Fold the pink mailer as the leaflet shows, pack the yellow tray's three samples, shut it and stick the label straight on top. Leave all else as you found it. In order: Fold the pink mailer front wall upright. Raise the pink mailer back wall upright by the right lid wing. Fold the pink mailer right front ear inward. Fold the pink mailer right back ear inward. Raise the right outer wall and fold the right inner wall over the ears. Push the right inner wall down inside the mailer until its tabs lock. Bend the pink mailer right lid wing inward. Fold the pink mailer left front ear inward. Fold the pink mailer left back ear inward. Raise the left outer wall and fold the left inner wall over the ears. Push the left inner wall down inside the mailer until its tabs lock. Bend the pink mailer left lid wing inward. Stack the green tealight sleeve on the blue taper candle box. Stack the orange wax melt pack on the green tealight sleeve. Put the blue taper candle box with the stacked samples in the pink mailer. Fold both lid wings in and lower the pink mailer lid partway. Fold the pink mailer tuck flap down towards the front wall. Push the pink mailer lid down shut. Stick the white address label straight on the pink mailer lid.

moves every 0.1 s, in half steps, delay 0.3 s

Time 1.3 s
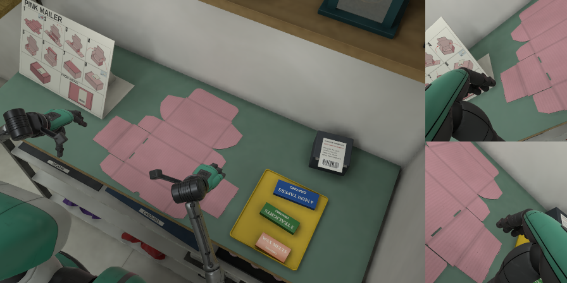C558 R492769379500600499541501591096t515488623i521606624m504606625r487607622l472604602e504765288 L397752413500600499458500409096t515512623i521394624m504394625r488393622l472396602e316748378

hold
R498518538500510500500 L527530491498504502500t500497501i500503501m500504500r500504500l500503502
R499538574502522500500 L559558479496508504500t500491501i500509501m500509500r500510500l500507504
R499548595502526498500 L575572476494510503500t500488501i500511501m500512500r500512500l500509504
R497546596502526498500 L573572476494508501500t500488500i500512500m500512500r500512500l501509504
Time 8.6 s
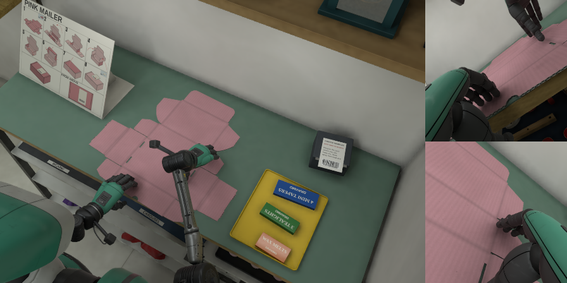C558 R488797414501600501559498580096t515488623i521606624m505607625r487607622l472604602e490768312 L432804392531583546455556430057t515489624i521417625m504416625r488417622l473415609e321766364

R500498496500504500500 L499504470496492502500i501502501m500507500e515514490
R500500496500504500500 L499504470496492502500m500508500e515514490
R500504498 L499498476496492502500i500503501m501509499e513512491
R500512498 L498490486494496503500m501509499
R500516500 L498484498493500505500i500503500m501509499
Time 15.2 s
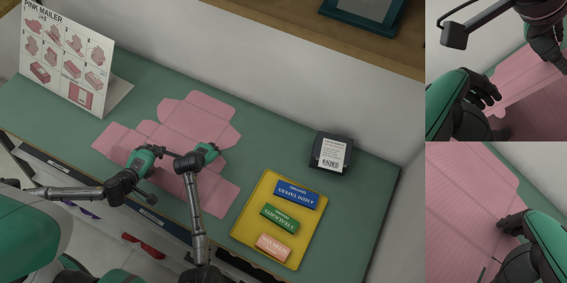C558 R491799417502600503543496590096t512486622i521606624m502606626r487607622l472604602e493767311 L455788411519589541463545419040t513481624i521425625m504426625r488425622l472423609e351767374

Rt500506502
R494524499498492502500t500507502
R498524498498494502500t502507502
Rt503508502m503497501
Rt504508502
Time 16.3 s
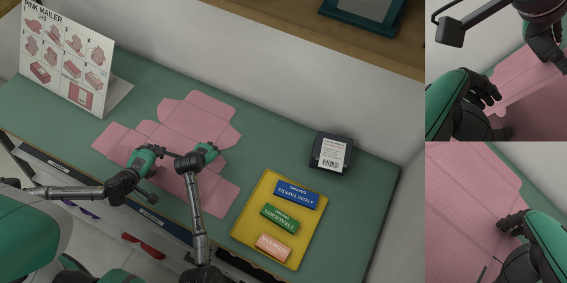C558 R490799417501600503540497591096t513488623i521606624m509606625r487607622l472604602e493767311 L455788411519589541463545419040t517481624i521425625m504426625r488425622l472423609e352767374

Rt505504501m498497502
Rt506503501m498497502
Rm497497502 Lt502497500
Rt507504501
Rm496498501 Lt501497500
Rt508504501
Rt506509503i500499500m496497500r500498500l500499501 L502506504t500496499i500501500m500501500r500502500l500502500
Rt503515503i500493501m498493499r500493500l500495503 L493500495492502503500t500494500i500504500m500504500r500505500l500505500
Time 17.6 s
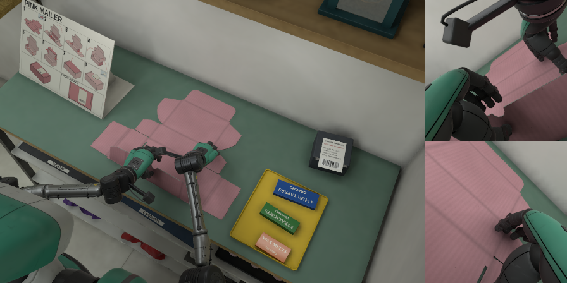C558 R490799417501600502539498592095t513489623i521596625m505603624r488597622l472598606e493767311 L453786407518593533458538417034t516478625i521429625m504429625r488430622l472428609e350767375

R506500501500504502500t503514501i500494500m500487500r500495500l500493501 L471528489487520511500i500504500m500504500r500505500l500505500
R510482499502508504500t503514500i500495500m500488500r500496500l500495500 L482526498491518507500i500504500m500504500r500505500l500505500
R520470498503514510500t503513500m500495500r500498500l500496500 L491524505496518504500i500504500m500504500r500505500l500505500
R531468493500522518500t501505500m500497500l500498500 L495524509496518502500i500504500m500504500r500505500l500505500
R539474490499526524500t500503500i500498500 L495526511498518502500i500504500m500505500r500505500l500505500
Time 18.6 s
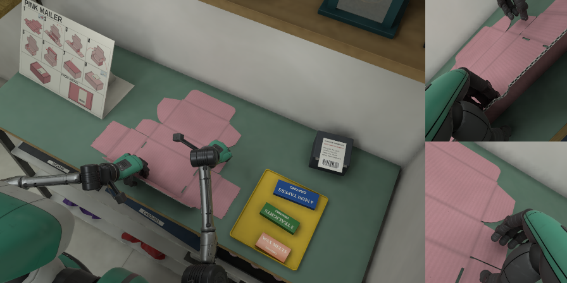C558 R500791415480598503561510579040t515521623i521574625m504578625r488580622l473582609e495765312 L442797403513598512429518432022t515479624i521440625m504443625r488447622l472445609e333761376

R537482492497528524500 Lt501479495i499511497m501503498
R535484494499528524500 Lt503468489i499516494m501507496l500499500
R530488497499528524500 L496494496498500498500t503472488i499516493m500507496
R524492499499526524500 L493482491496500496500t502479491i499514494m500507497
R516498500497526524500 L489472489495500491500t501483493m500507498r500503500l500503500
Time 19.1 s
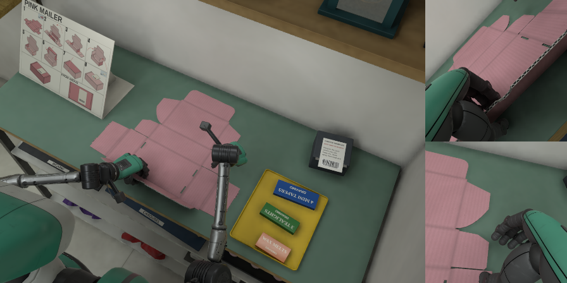C558 R509786413462592509574525562050t515514625i521579626m504580626r488580622l473582609e497763313 L442798403513598512429517432004t516464622i521445624m504447624r488448622l473445609e332760377

R512502501497528524500 L485468486493500491500t502482493i499516494
R509504505499528524500 L485466486493500491500t502479491i500518493m501510497
R507506507499528524500 L485466486493500491500t503478490i501519492m501510496r500504499l500504500
R507508507497528524500 L485466486491500489500t503477489i502519492m501511495
R507506507497528524500 L487466486491500489500
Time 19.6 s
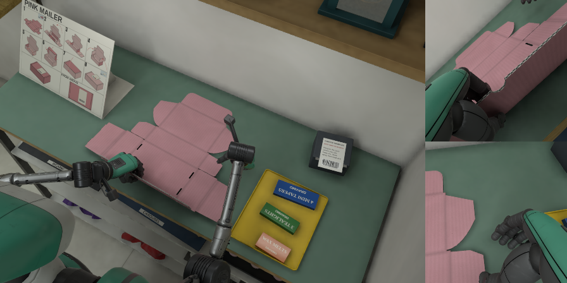C558 R514785413445581521580544540050t515514625i521579626m504580626r488580622l473582609e495762316 L439791400519598507430519431000t515460621i518446624m504449624r488450622l472448609e327758376

R505504507499528524500 L487466486493500491500t503475488i501520491
R505506507499528522500 L485468486493500491500
R506508505499528524500 L486468484491500491500
R505506507499528524500 L486468484491500489500
R505508507497528524500 L485466486493500489500
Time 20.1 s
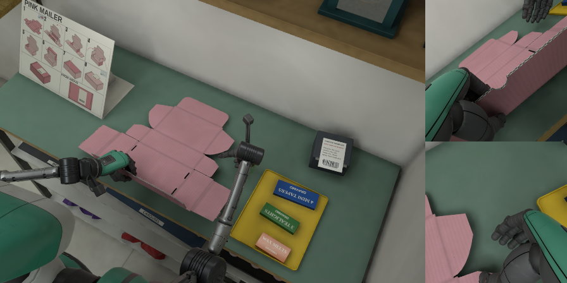C558 R515786416436569534577561521050t515514625i521579626m504580626r488580622l473582609e494761319 L436783397527596502432520430000t516461621i519448625m503451624r487453621l472451609e322756376

R503506506497526524500 L485468486493500491500t502475488m502510495r500500501
R502506504497526524500 L491478491495500493500
R500506504499526522500
R498506502499528522500e497506494 L500498498498500500500
R496504502499526522500e503506488
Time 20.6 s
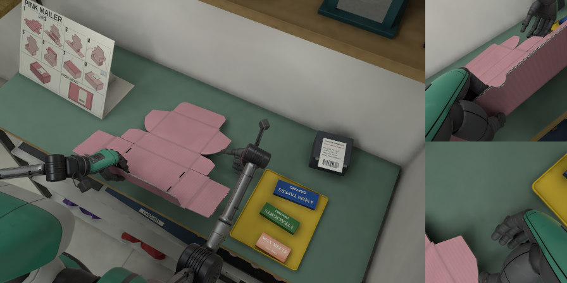C558 R516787418433555549564577502050t515514625i521579626m504580626r488580622l473582609e491761321 L433775393535593495434522428000t516460621i519447625m502451625r487453622l472451609e315752374

R494504501497526522500
R492506501497524522500 L500500500
R492504501499524522500e495512491
R492504501499524522500e502510484 Lt501476488i500520490r500500499
R496502500500518514500e503506488
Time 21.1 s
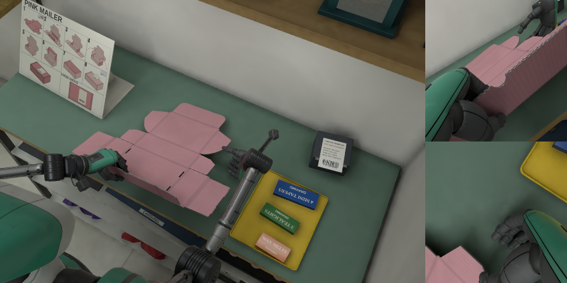C558 R515788419438541566544589486050t515514625i521579626m504580626r488580622l473582609e489763320 L433774393536593495434521428000t515460622i519447625m502451625r487453622l472451609e315751374

hold
R498500500
hold
hold
hold
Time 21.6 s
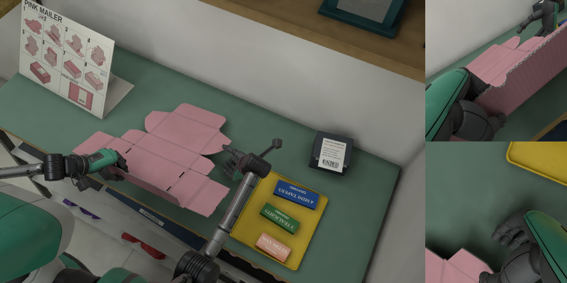C558 R514788420442535574533593481050t515514625i521579626m504580626r488580622l473582609e489765318 L433774393536593495434521428000t516461622i522448625m502452624r487453621l472451609e315751374

R488494501t500505500i500495500m500495500r500495500l500496500
R477490505t500506500 Lt500475489m503510494
R472492515t500506500i500494500m500494500r500495500l500496500e500500504
R475498523t500505500i500493500m500494500r500495500l500496500e509492507
R477504528t500505500i500494500m500494500r500495500l500496500e505490513
R479504528t500505500i500493500m500494500r500495500l500496500
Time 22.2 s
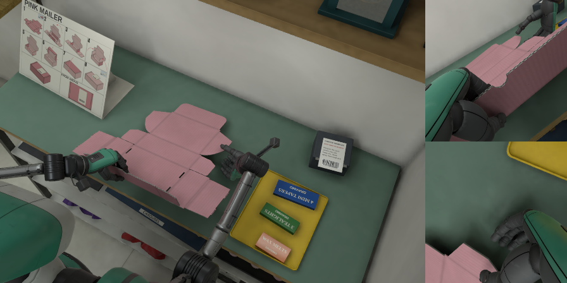C558 R511787421442535574533593481041t515519625i521575626m504575626r488576622l473579609e489765318 L433774393536593495434521428000t516461622i522448625m503452625r487453621l472451609e315751374

R484502518t500505500i500493500m500494500r500495500l500495500
Rt500505500i500493500m500494500r500495500l500495500
Rt500506500i500493500m500494500r500495500l500495500
Rt500506500i500493500m500494500r500495500l500495500
Rt500505500i500493500m500494500r500495500l500495500
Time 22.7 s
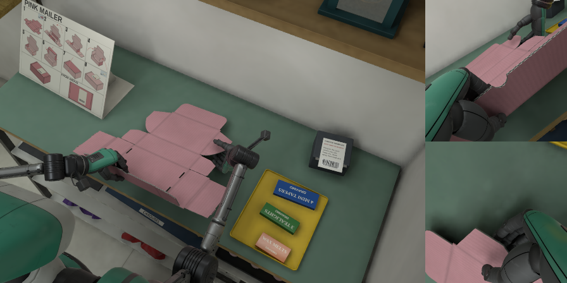C558 R506788427442535574533593481024t515526625i521564626m504566626r488568622l472572609e488763321 L433774393536593495434521428000t516461622i522448625m503451625r487453621l472451609e315751374

Rt500506499i500493499m500494499r500495500l500495500
Rt500506499i500494499m500494499r500495500l500494500
Rt500505500m500495500r500494500l500494500
Rt500499500i500499500m500495500r500494500l500494500
Rt500504498i500496498m500500499r500491500l500491500
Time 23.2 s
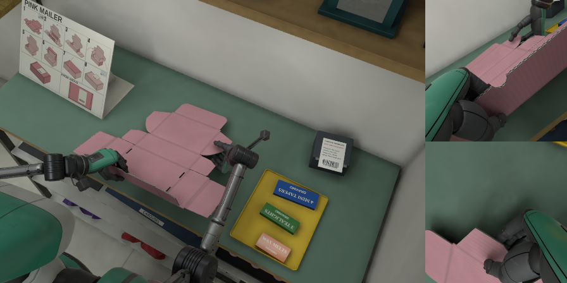C558 R506788427442535574533593481007t515534625i521554626m504557626r488561622l472565609e488763321 L433774393536593495434521428000t516461622i522448625m503451625r487453621l472451609e315751374

Rt501513495i499491496m500499498l500491500 Lt499475488i497521489m502511494
Rt502522492i499488495m500498498
Rt502521492i499488495
Ri498486494m500497499r500499500 Lt499476488m499509495
Ri498484494r500499500l501499500
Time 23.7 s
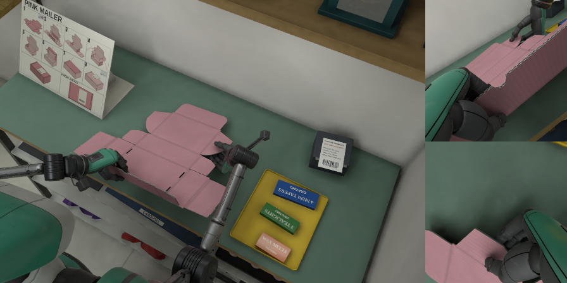C558 R506788427442535574533593481001t515536624i521552625m504552624r488550622l472553610e488763321 L433774393536593495434521428000t516461622i522448625m504451625r487453621l472451609e315751374

hold
Rt502519492m501497498 L500502500m501511494
R501498508510496497500 L504520500505498507500
R500498516523490493500e504508486 L508538501511494513500t499476489m502512493
R500500518527488489500e506510483 L510548501514492516500m503513492
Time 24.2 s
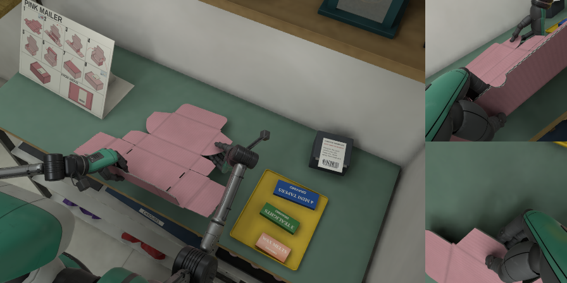C558 R506788427442535574533593481000t517538624i524552626m504550623r488548622l473549609e488763321 L433774393536593495434521428000t516460622i521447625m504451625r487453621l472451609e315751374

R498498518527488489500e506508483 L512550501514492516500
R496496518529488491500e501508488 L512550501514494518500m500510494
R496498518529488491500 L512548501514494518500
R496498518529486489500t499520492i495484493m500497499 L512546503512494516500
R496494516529486489500 L511544505509494513500t500474488i498520490m503513492
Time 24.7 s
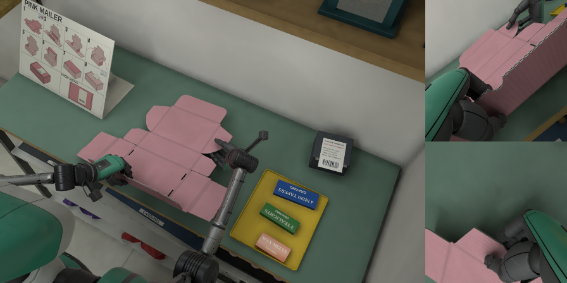C558 R505787430439526574539592500000t517538624i524552626m505550623r488548622l473549609e489765318 L434784394526596505435521427000t516461622i521448625m505451625r487453621l472451609e321757374

R497488510527484489500 L511536509505496509500e522510503
R496482502527482489500 L509530513502500504500m502512493
R496476496528478487500 L508524515498500502500m500510494
R495472491526476487500 L506526515496500504500i499518490m500508495
R497474492526474487500 L507528513t503471486i499516492
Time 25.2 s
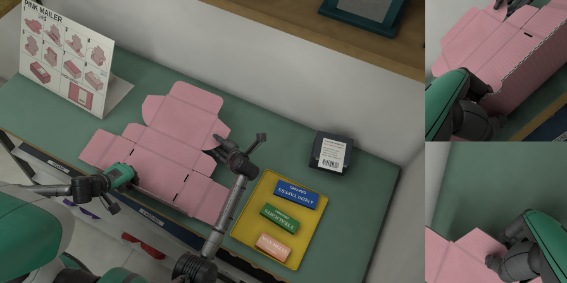C558 R505786435431513571545585528000t516539624i522553626m505551624r488548622l473549609e488766317 L437796395513598514437520425000t515462623i521449625m505452625r487453621l472451609e329763373

R497478492526474487500
R495480487524476483500
R492480483522478480500
R489482477523478478500
R487482472521478478500t500518492m500495497r501496498
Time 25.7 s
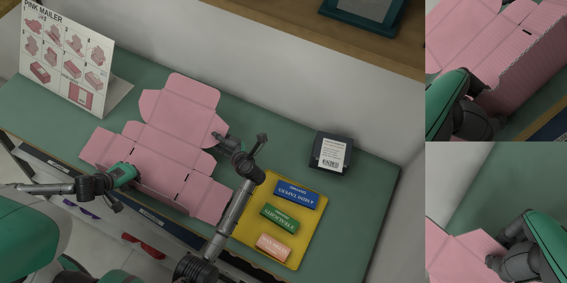C558 R504777432419506559546569556000t517539624i522553626m505551624r487548622l473549609e489766316 L438797397513598513436518425000t516463622i519450624m506453624r487453621l472451609e330763374

R487482472521478476500
R487484472521480474500
R487488470521482474500
R488492468519484472500
R488490468520486470500t501521491i498488494m500497498
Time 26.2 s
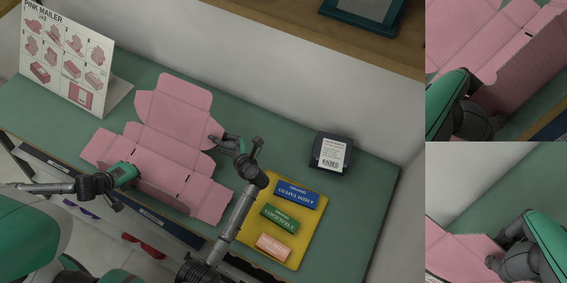C558 R501771425412512546545546576000t516538624i522551626m504550624r488549622l473549609e490768312 L438797397512598513436518425000t516462622i519450625m507452625r487453621l472451609e331763374

R488490468520486470500
R488494466522486470500
R488496466521488472500 L502526504
R488498464521492472500
R486500462522494470500 L500526502500500502500t503474488r501504498
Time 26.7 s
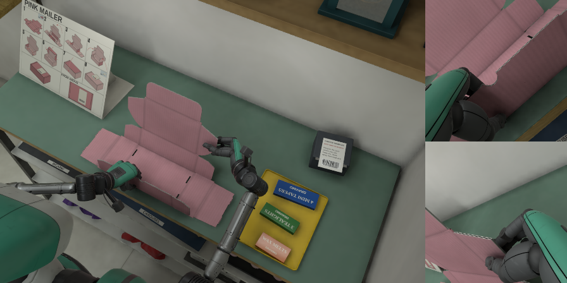C558 R496768416412528538543516589000t515537624i519550625m504550624r488548622l473549609e490772304 L438798398513598514436519425000t516461622i519449625m507451625r487452621l472451609e331763374

R486502462524494470500 L498526502502500498500
R486504462523494472500 L496526500507498495500
R486510462523494472500 L496526498509498495500
R488516460525496473500 L496526498509500495500
R490522461527498475500 L496526498509500493500
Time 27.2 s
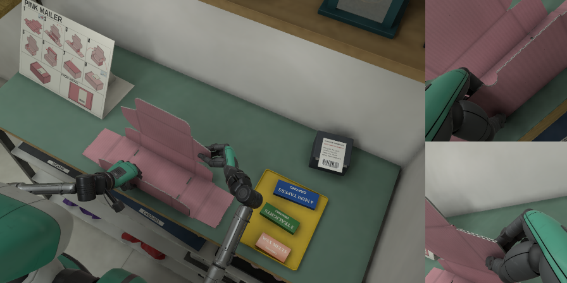C558 R492767408417540539539489592000t515537624i519551625m504550624r488547622l473549609e487777295 L439798398514598515436521426000t516461622i519449625m507451625r487453621l472451609e330763374

R492526461527500475500 L496526498509498493500
R494530461525502475500 L496526500509498493500
R496534461525502477500t501521492i501487495m500498499 L496526500507500495500
R498538464527502477500 L498524500502500498500
R500542466527502477500e466508460
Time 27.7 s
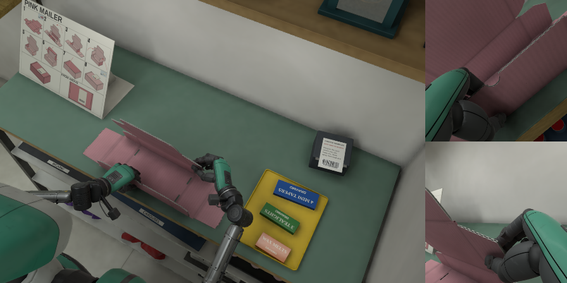C558 R487769397427547550529456585000t517538624i519551625m504550624r488547622l473549609e477783282 L438797397523594526439535429000t516461622i519449625m507450625r487452621l472451609e326765369

R501544470525502479500e477504459 L500524502498498502500
R503546472524504481500e481500460
R505548472526506481500e480500465
R507546475524506481500e481500472
R508530485514504487500e490500485
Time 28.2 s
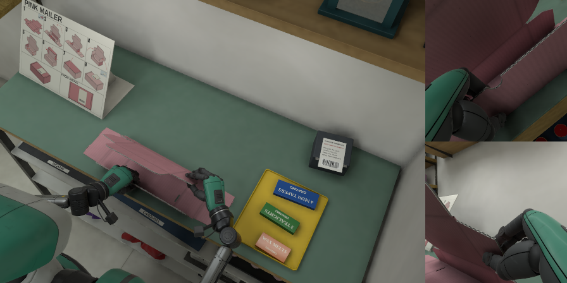C558 R482775388437545563519430569000t522540624i523554626m504551624r488547622l473549609e468785272 L438798397526592530440540431000t516460622i519448625m507450625r487452621l472451609e325765368

hold
hold
R516510500498502500500
hold
hold
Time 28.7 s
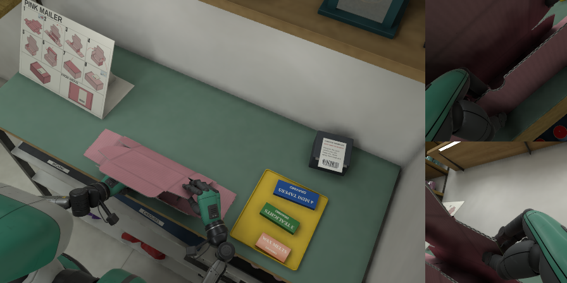C558 R481780384442541571513419557000t522540624i523554626m504551624r488548622l473549609e464785268 L439798397527592530440540431000t517460622i519448625m507450625r488453621l472451609e325765368

R522498515485500508500t496514494i497488496m500497499r500498499
R527486527472500517500t499505499i499496499m500499500r500499500
R530478534465500520500t500499500i500501500m500501500r500501500
R528478535465498520500t499499500i501501500m500502500r500502500l500502500
R522474537467498520500t498498500i500501500m500502500r500503500l500503500 L495522507493498505500
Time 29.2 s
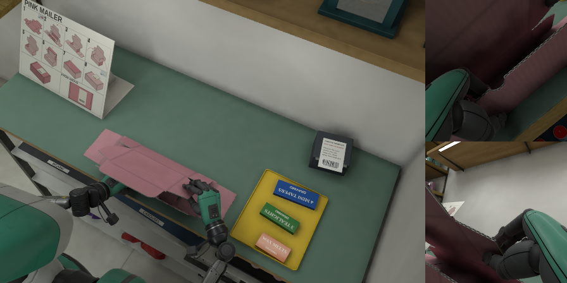C558 R481779385441541569514421559000t522540624i523554627m504551624r488548622l473549609e466784269 L439798397527592530440540431000t517460622i519448625m507450625r488453621l472451609e325765368

R518474536467498520500t499498500i500501500m500502500r500503500l500504500 L495522507491498509500
R516476538469498523500t498494500i500506499m500506500r500507500l500507500 L495522507489498511500
R518480540469500523500t496489500i500514498m500511500r500518501l500516500 L495522509486498513500
R518482540469500523500t495484500i498519496m500515500r500520500l500517500 L495522509484498514500
R520484539471500523500t495486500i498519496m500515501r500513499l500517500 L495522509484498514500
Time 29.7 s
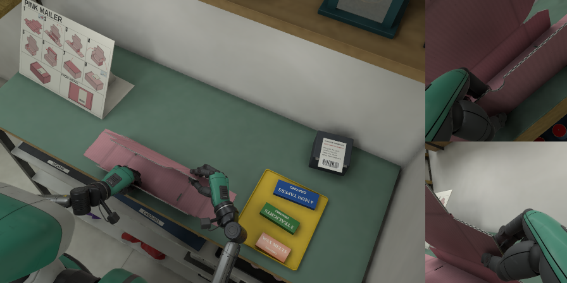C558 R487773393431548555525445580002t523538624i523557627m504554625r488550622l473552609e483780273 L439798397525593528439537430000t517461622i519448625m507450625r488453621l472451609e326765369

R529482531474502519500i498509499r500509499 L495522509484498514500
R538478520478502516500t498497500i499500501m500505500l500506500 L495522509484498514500e516492516
R550474506483502512500i500495502 L495524509484498514500
R553474494487500509500t499500500 L495524509484498514500
R544488483487500505500 L495524509484498514500
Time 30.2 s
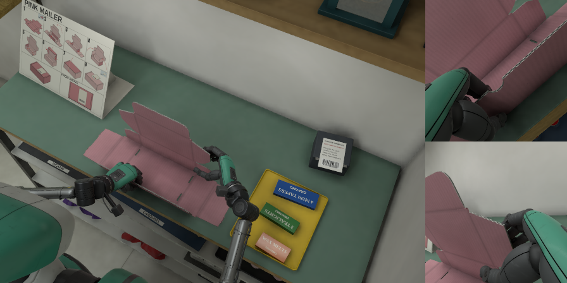C558 R493767402421546541534476591042t516520624i521580623m504574625r488573622l473575610e497772284 L439798397515597516436522426000t517461622i519448625m507450625r488453621l472451609e331764373

R526508471484500500500 L493524509484500514500
R499534454481500492500
R479554441479500488500 L491524505
R469564436480500486500 L492524503497498506500
R467566436478498485500
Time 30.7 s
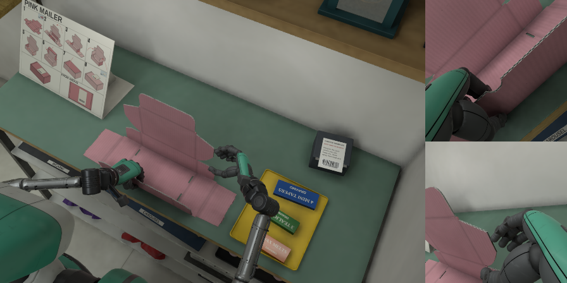C558 R503765397419547535535491593040t515520624i521575625m504575625r488575622l473576610e503767281 L440798398506600505434508425000t517461622i519449625m507451625r488453621l472451609e335762376

R465566436478498483500
R469562440480498486500
R480540461485498490500
hold
R498502502
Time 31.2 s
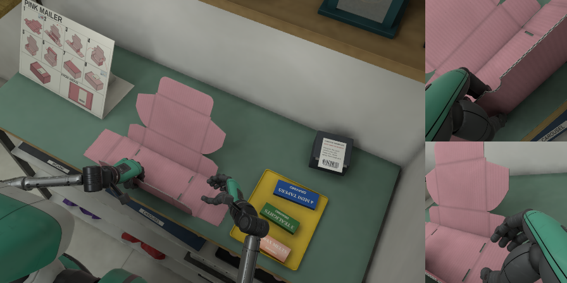C558 R496780381426562526535502594040t515520624i521575625m504575625r488575622l473576610e503766265 L440798398505600505435507425000t517461622i519449625m507451625r488453621l472451609e336762377

hold
R496504504
R477512505500504500500
R457522505500510500500
R447528506500512500500 L490524503500498502500
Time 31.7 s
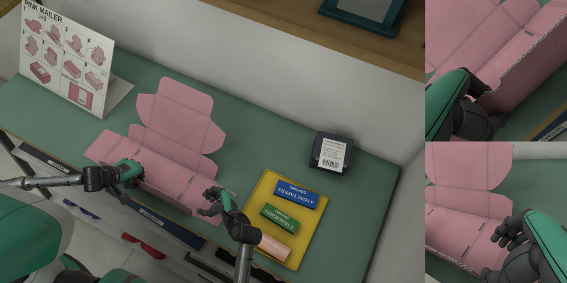C558 R493785375429567521534507594040t515519624i521575625m504575625r488575622l473576610e502765261 L440798398505600505435507425000t517461622i519449625m507450625r488453621l472451609e336762377

R451526508500510500500
R471516523
R495506540500504500500
R510502553
R509500557498498502500
